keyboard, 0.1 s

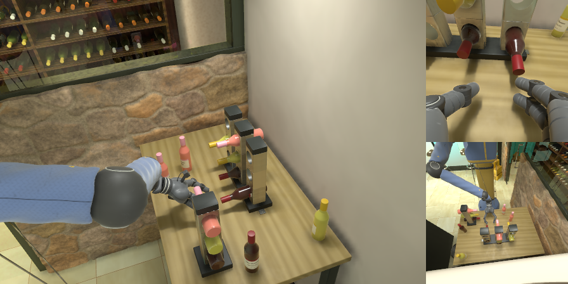R -96 951 878, 76 61 23, 29 0 -96, 60, tips 0 -42 176, 15 41 179, -15 40 178. Base. Camera 1010, -5 61 79, 100 8 0

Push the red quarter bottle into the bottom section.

> d3 w1
